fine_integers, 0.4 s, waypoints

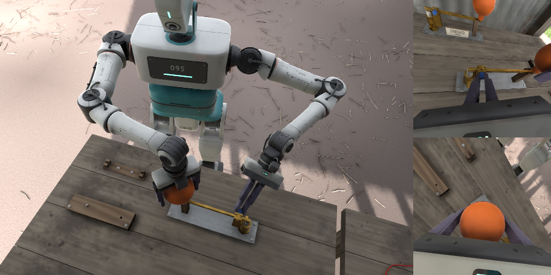R 503 60 138, 0 1 -100, -58 81 1, 109. L 512 266 99, 63 -37 -68, -17 -92 34, 13. Base. Camera 862 163 972, -58 -4 -81, -12 99 4
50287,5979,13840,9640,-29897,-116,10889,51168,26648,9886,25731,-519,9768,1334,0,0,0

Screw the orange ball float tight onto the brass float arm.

50270,5984,13838,11285,-29313,-15,9069,51236,26632,9864,25725,-511,9784,0,-20,0,0
